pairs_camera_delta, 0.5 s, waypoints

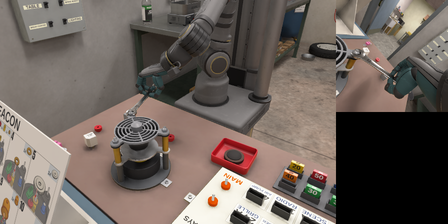R -59 -44 725, -13 86 50, -88 -33 34, 0, tips 14 29 89, 15 47 92, 5 28 69. Base. Camera 470, -2 -85 -52

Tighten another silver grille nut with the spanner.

position x=-1 y=-6 z=+8 rotation rx=-0.2 ry=-1.7 rz=-1.5 grip=+1 thumb thumb_x=+4 thumb_y=+19 thumb_z=-13 index index_x=+5 index_y=-19 index_z=-16 middle middle_x=+0 middle_y=+0 middle_z=+0 | base forward=+0 left=+0 turn_left=+0.0
